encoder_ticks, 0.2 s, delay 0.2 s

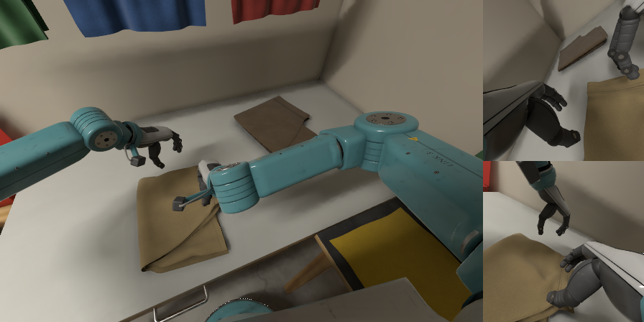R joints 78 20 -96 121 25 -85 110, 426 26 927, 7 27 -96, 100 -1 7, 54, tips 15 12 124, 21 82 125, 4 82 125. L joints 75 39 -79 94 62 -49 16, 566 117 927, 5 -3 -100, -75 66 -6, 55, tips 15 -12 124, 21 -82 125, 4 -82 125. Torso joints 319. Base. Head -12 50. Camera 140 -16 1370, 63 -13 -77, -21 -98 0
2935,2279,957,3423,2334,1084,3297,54,15,12,124,21,82,125,4,82,125,2907,2494,1150,3116,2757,1485,2234,55,15,-12,124,21,-82,125,4,-82,125,319,0,0,2048,1912,2617

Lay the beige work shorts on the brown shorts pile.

2956,2052,948,3260,2390,913,3280,55,15,12,124,21,82,125,4,82,125,2873,2650,1171,3182,2775,1549,2228,55,15,-12,124,21,-82,125,4,-81,125,318,0,0,2048,1913,2616
